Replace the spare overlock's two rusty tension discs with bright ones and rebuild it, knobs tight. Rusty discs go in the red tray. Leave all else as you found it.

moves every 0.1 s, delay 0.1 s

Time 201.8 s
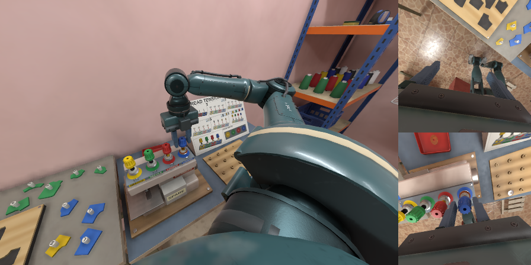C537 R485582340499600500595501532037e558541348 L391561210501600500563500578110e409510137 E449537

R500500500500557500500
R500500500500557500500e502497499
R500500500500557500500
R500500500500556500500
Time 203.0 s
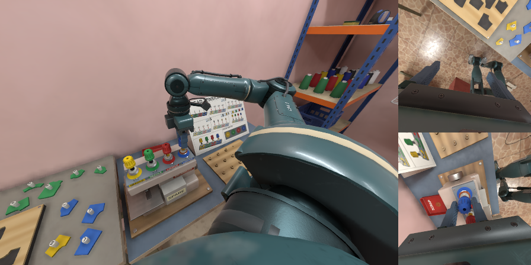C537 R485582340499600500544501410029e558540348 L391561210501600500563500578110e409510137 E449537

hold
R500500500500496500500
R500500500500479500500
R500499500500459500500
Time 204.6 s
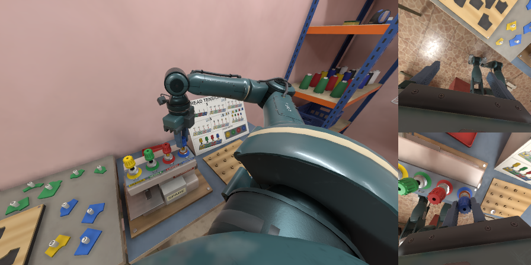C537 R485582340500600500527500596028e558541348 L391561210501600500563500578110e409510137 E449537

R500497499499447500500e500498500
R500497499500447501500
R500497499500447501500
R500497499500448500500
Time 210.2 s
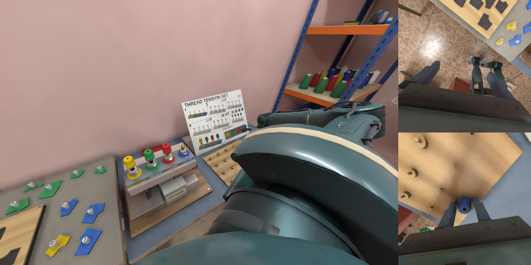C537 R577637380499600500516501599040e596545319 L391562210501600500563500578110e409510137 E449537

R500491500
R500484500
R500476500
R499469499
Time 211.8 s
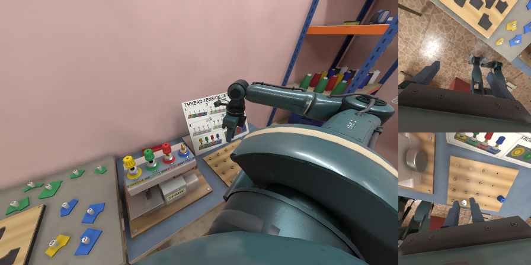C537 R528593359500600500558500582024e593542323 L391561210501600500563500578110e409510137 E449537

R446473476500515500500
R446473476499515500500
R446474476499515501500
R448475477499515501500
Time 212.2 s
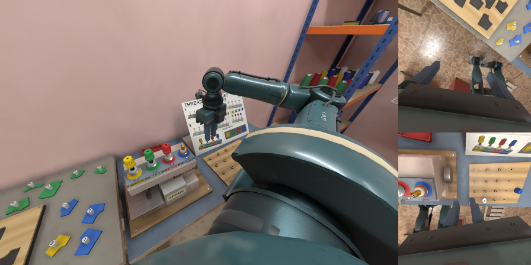C537 R505581349500600500574500567024e577542338 L391561210500600500563500578110e409510137 E449537

R451476479500514500500
R458481482500512500500
R468489486500509500500e468492514
R480501490499506501500e481495507
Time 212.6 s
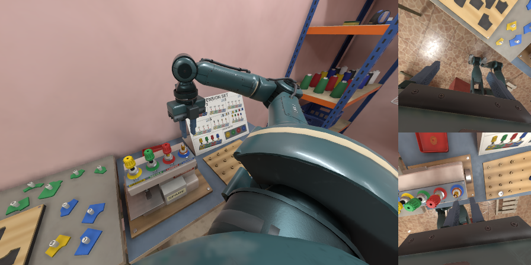C537 R488573341500600500584500554024e559539348 L391561210501600500563500578110e409510137 E449537

R489515495
R496523498500501500500
R499520500
R500512500
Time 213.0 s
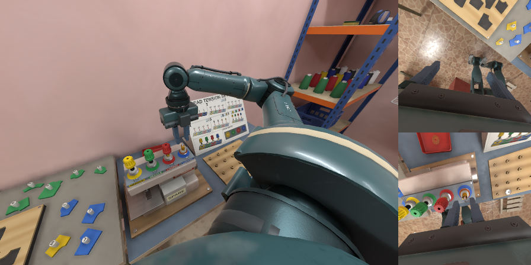C537 R485580340500600499586500551024e557541349 L391562210501600500563500578110e409510137 E449537

R500505500
hold
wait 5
R500503501
R500506501
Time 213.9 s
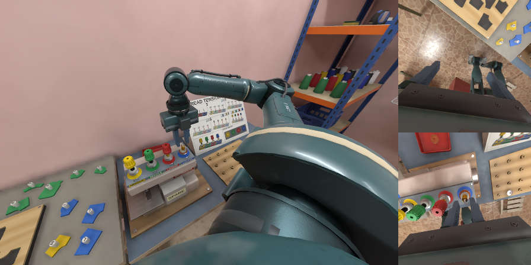C537 R485582340500600500586500551024e557541349 L391562210501600500563500578110e409510137 E449537

R501511501
R501513500
R500512500
R500508500
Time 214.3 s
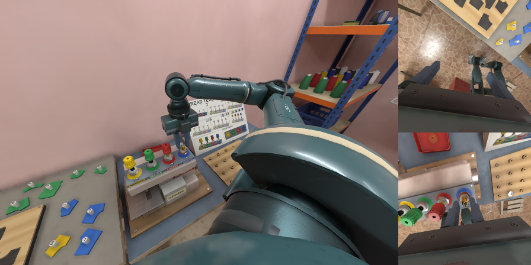C537 R485586340500600499586500551024e558542348 L391562210501600500563500578110e409510137 E449537

R500504500
hold
hold
hold
R500500500500500500485
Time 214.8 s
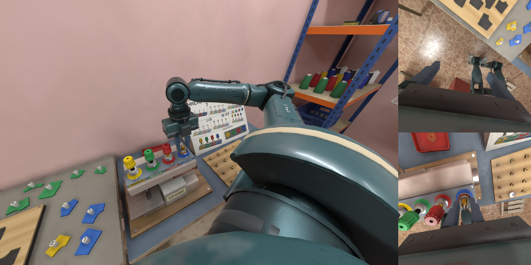C537 R485588340500600499586500551024e558542348 L391562210501600500563500578110e409510137 E449537

hold
hold
hold
R500497500
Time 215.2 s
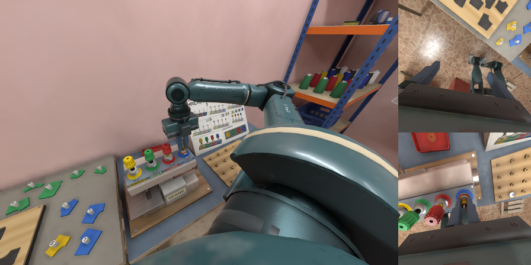C537 R485588340500600499586500551013e558542348 L391562210501600500563500578110e409510137 E449537

R500492500500500500496
R499485500
R499478500
R500473500
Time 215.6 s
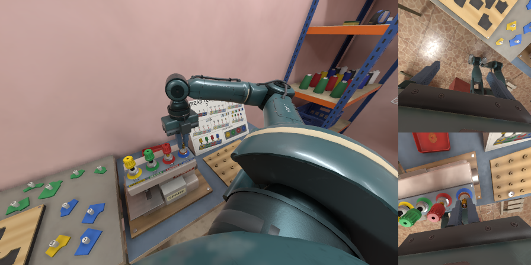C537 R485583340500600500586500552013e557541349 L391562210501600500563500578110e409510137 E449537

R501471500
R505478502
R511489505
R520502508
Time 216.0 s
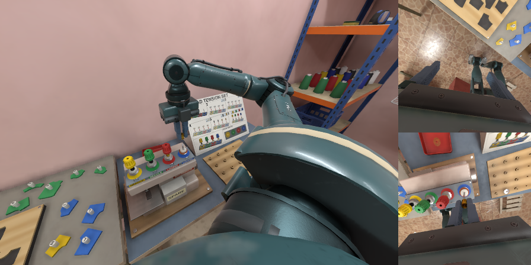C537 R486573341500600500586500552013e558539348 L391562210501600500563500578110e409510137 E449537

R529513511
R537521515
R544526518
R549529520500500500500
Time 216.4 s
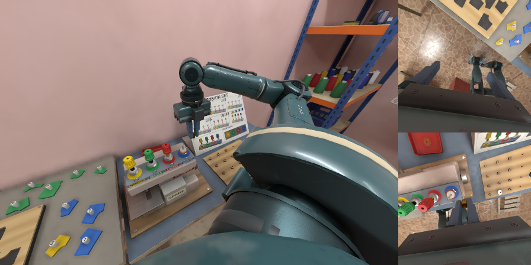C537 R499579346500600499586501552013e574542340 L391562210501600500563500578110e409510137 E449537

R551529520
R551529520e539501465
R551529521e532501466
R550529521e527501468
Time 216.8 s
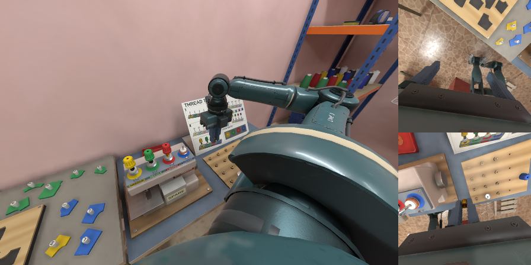C537 R520592354499600499586501552013e591542325 L391561210501600500563500578110e409510137 E449537

R551529521
R551529520
R551529520
R550528520e511500482
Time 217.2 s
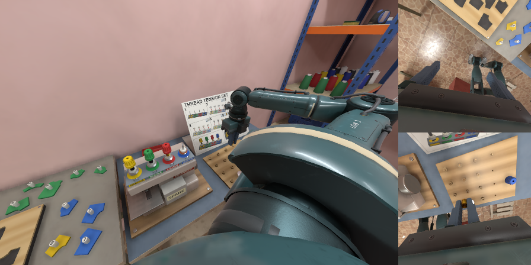C537 R542604363499600499586501551013e599540314 L391561210501600500563500578110e409510137 E449537

R550528520e506502489
R544529517e504502493
R534531513
R520533509
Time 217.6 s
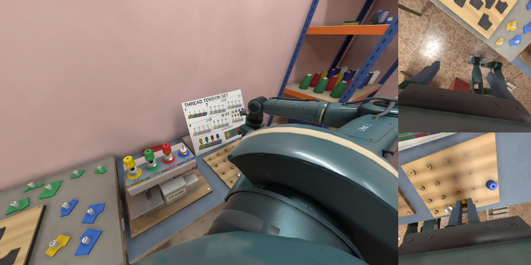C537 R561617370499600499586502551013e600541311 L391562210501600500563500578110e409510137 E449537

R509535504
R502530501
R500521500
R500511500
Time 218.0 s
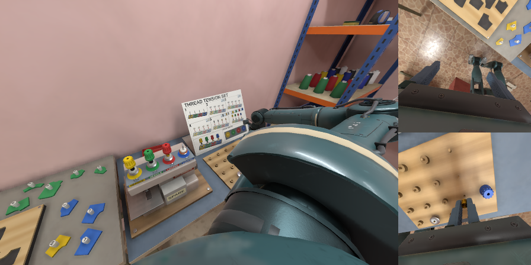C537 R565630372499600499586501551013e598542315 L391562210501600500563500578110e409510137 E449537

R500504500
hold
R499500500
hold
hold
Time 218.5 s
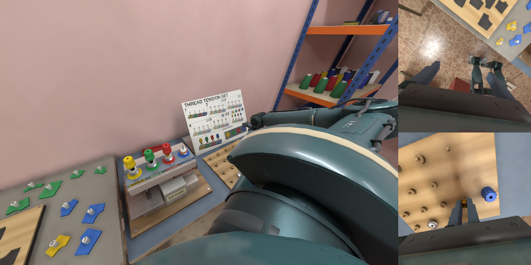C537 R565632372499600500586501551013e598542315 L391562210501600500563500578110e409510137 E449537

hold
R500503500
R500507499
R500510499e499503503
R500509500e499503503
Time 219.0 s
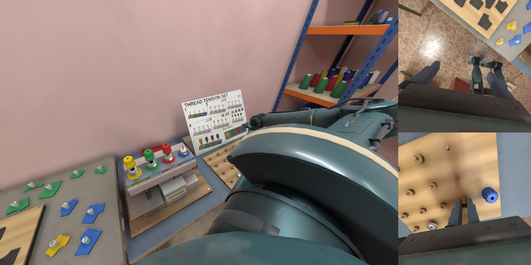C537 R565635372499600499586501551013e597542316 L391562210501600500563500578110e409510137 E449537

R500505500e499502502
R500502500e500500501
Re500500500
hold
R500500500500500500512
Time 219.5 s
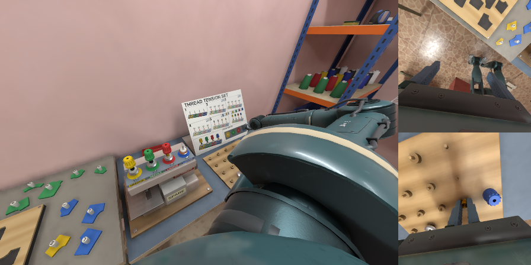C537 R565636372499600499586501551013e597543317 L391561210501600500563500578110e409510137 E449537

hold
hold
hold
R500499500
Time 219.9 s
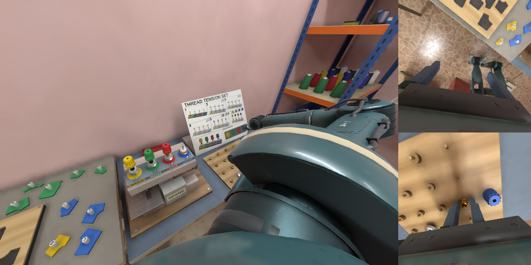C537 R565636372499600499586501551025e597543317 L391561210501600500563500578110e409510137 E449537

R500494500
R500487500
R500476499
R499466499
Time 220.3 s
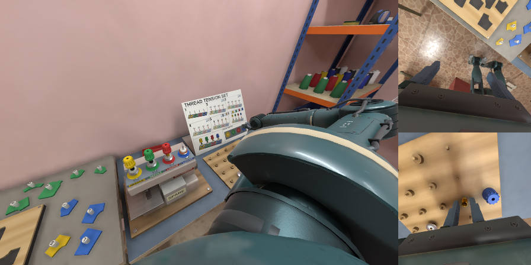C537 R565632372499600500586501551025e598542314 L391561210501600500563500578110e409510137 E449537

R493457497e507498487
R484453494500500500508e505499489
R471453489
R460455484
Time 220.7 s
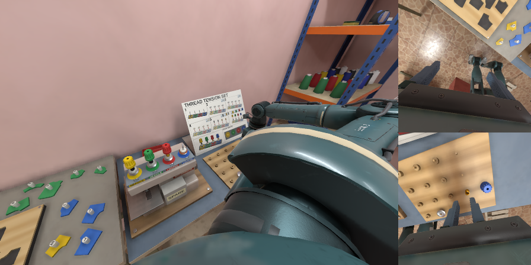C537 R560614370499600500586501551033e601541310 L391561210501600500563500578110e409510137 E449537

R454456482
R452456482
R453456482
R453456481e484505526
